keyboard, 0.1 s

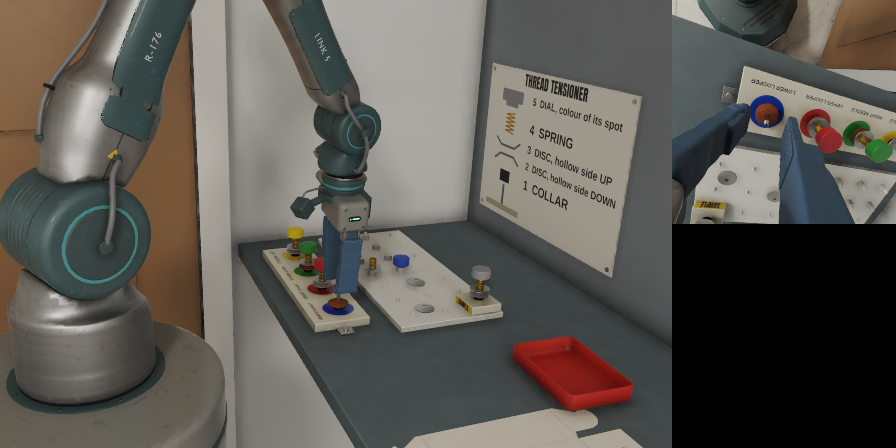R 9 450 1040, -5 99 12, -34 -12 93, 39. Base. Camera 517, 1 33 94, 100 -2 0

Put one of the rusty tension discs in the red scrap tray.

> d1 f2
